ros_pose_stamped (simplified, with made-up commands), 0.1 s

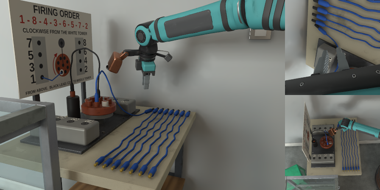R 612 -599 963, 7 -37 -93, -22 90 -38, 22. Camera 571 387 1142, 5 -97 -22, -100 -5 0
pose: {position: {x: 0.6115, y: -0.5989, z: 0.9626}, orientation: {x: -0.116, y: 0.974, z: -0.192, w: 0.012}}
gripper: {position: 0.0216}

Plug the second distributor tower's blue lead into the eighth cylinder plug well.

pose: {position: {x: 0.6121, y: -0.6330, z: 0.9388}, orientation: {x: -0.207, y: 0.965, z: -0.156, w: -0.026}}
